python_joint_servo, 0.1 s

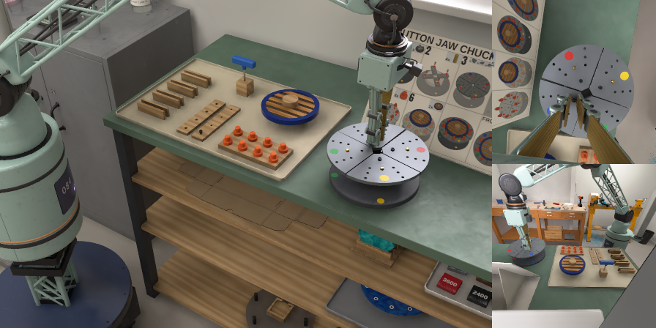R joints 2 50 66 0 64 -151, 997 -42 119, -1 0 -100, -52 -86 1, 16. Torso joints 57. Base. Camera 778 -1314 1025, -7 78 -62, 100 6 -4
arm.servo_j([0.042, 0.878, 1.153, -0.004, 1.117, -2.637])
arm.gripper.move(0.016)
torso.move(0.057)
base.move(0.000, 0.000, 0.000)

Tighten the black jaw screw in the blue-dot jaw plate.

arm.servo_j([0.042, 0.877, 1.154, -0.006, 1.115, -2.924])
